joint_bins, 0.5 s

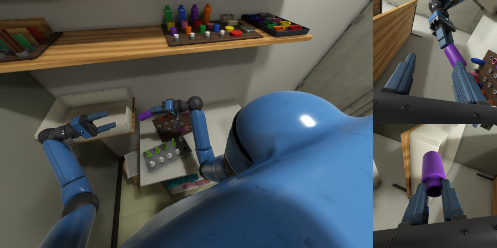R joints 22 10 127 59 -89 25, 550 -197 1161, 68 66 -34, -9 53 84, 24. L joints 1 38 73 97 -104 30, 584 6 1206, -27 -96 3, -15 1 -99, 58. Torso joints 720. Base. Head -38 52. Camera 89 -47 1638, 48 -38 -79, -62 -78 0

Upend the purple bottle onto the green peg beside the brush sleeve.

95 118 143 139 185 162 44 125 144 103 128 130 135 157 128 128 128 128 128 128
